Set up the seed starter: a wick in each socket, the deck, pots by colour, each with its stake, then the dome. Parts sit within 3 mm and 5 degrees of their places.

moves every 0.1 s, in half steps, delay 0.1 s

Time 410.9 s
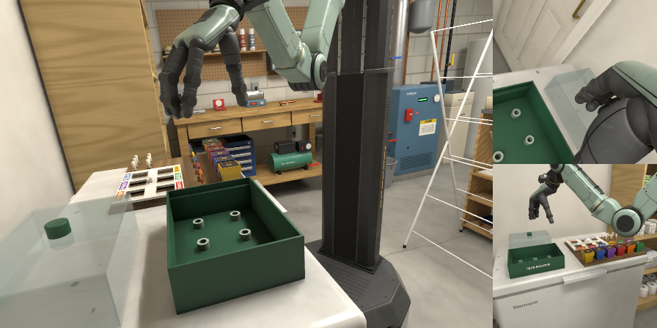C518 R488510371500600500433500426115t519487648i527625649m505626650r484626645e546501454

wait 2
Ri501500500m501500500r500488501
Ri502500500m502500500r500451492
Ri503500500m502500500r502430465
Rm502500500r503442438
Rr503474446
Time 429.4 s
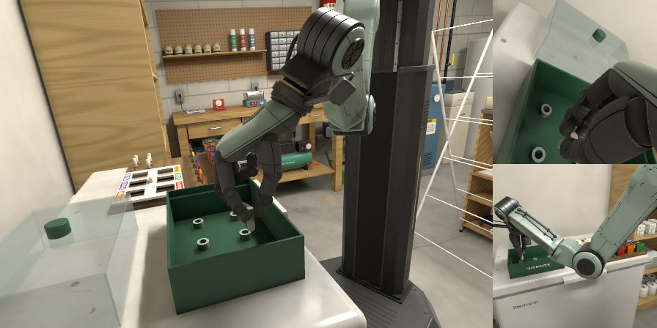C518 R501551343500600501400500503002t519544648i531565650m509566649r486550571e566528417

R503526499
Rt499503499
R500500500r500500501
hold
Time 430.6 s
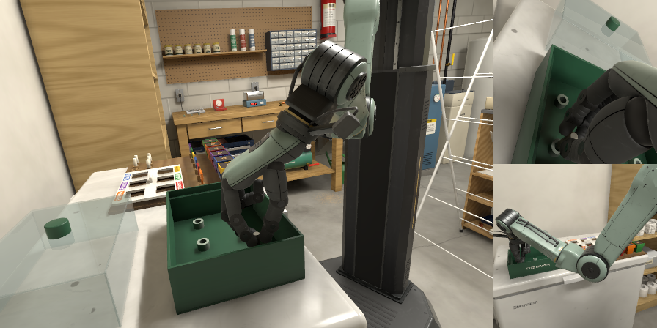C518 R502560342500600497400500503002t519544648i531565650m508566649r486549573e567530421

R500518500
R500512500
hold
hold
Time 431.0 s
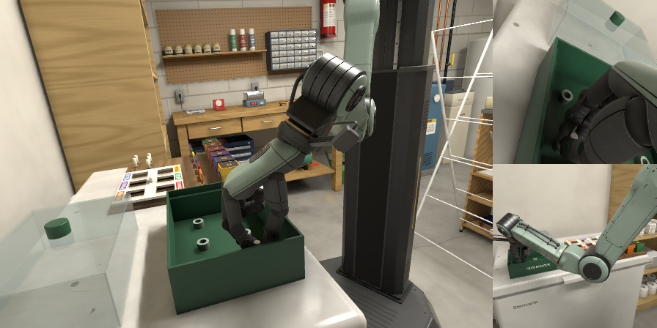C518 R502563342500600497400500503002t519544648i531565650m508566649r486549573e568531422

hold
Rt500502500m500499500
Rt500499500i500499500m500499500
Ri500501500m500501500
hold
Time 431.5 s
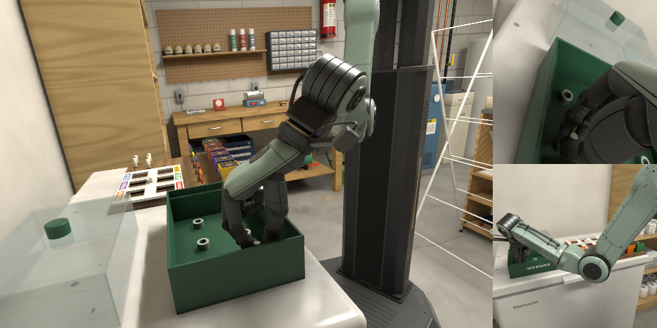C518 R502563342500600497400500503003t519544649i531565650m509566650r486549573e568531422

Rt500499500i500502500m500502500
Ri500502500
Rt500495500i500506500m500506500
Rt500495500i500508500m500507500r500499503
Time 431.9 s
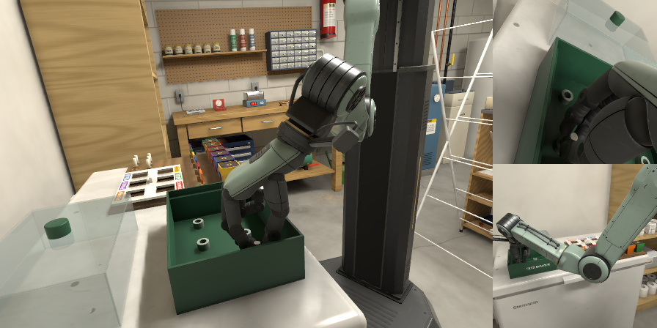C518 R502563342500600497400500503006t519542649i531567650m509568650r486549573e568531422

Ri500506500r500499505
Rr500499505
R500488500r500500504
R500466500
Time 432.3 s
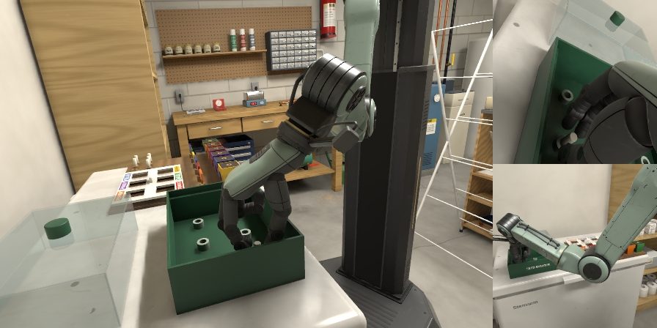C518 R502563342500600497400500503018t519538649i531574650m509575650r486548577e568531422

R493452510
R481448527
R464454550
R448464571
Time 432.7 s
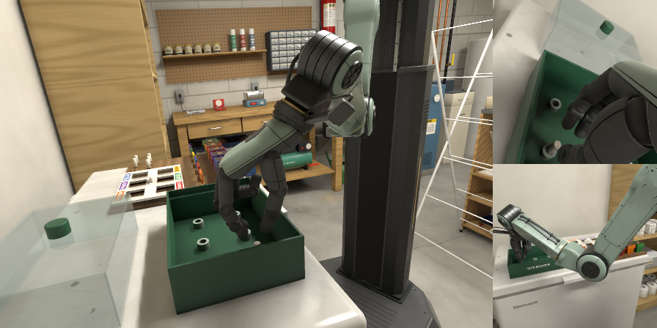C518 R500554345500600497400500503018t519537649i531574650m509575650r486548579e566530421

R438478584501498498500
R434486589
R433494590502498501500
R434498589
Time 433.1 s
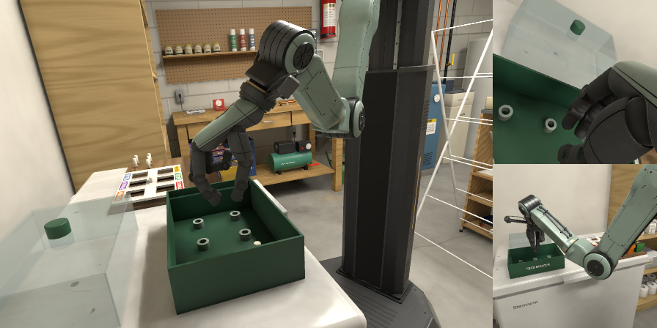C518 R487549362501600497400501502018t519537649i531574650m509575650r486548579e562532428

R436500589502498501500
R436502589
R434502589
R434502589501498503500
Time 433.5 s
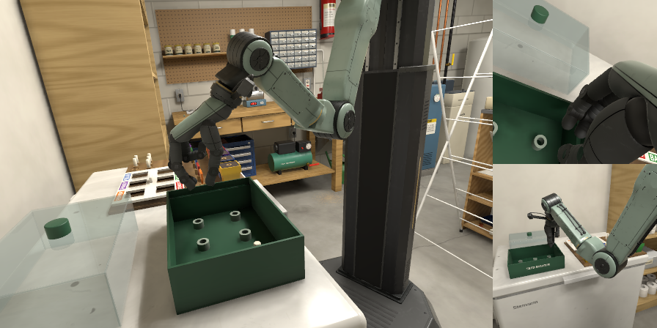C518 R473548382501600497400501501018t519537649i531574650m509575650r486548579e558534437

R434504589
R436504589502498501500
R436502589
R436502589
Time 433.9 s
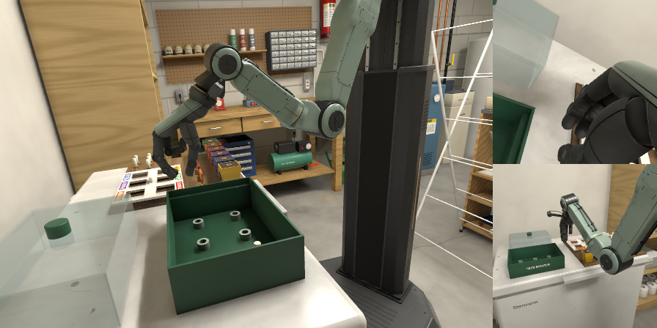C518 R458549401501600498400501499018t519537649i531574650m509575650r486548579e554534444

R434502589501498503500
R434502589
R436504589
R436502589502498501500
